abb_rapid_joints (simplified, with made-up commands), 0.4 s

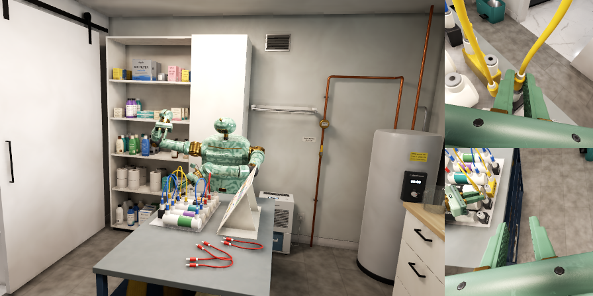R joints 133 83 -62 118 -121 118 -16, 434 -381 364, 73 13 -67, 24 -97 8, 28. L joints 93 3 -82 75 -142 43 21, 646 -176 105, 55 -69 -47, -79 -62 -1, 14. Torso joints 226. Base. Camera 2196 382 642, -97 -19 -17, -20 98 4
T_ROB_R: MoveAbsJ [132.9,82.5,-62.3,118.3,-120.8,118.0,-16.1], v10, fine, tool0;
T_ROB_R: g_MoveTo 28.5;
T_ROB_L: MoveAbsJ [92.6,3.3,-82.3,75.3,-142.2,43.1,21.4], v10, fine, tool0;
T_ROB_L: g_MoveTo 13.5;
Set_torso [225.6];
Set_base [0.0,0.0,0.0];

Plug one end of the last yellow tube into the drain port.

T_ROB_L: MoveAbsJ [92.5,3.5,-82.4,75.6,-142.3,43.2,21.5], v10, fine, tool0;
T_ROB_L: g_MoveTo 25.5;
Set_base [0.0,-0.1,0.0];
